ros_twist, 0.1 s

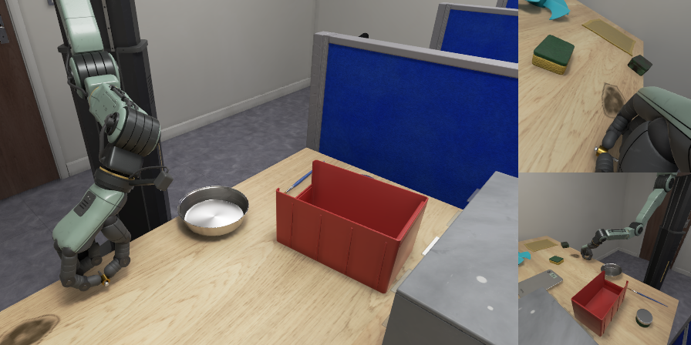R 702 218 17, 9 8 -99, 66 -75 0, 0, tips 22 42 128, 24 69 130, 8 53 81, -14 49 72. Camera 1181 475 517, -86 2 -51, 2 100 0

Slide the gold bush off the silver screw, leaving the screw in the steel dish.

twist: {linear: {x: -0.021, y: 0.017, z: 0.162}, angular: {x: 0.18, y: -0.16, z: 0.24}}
gripper: {position: 0.000}
thumb: {thumb_x: 0.000, thumb_y: 0.000, thumb_z: 0.000}
index: {index_x: 0.001, index_y: -0.011, index_z: 0.003}
middle: {middle_x: 0.000, middle_y: 0.000, middle_z: 0.000}
ring: {ring_x: 0.000, ring_y: 0.000, ring_z: 0.000}
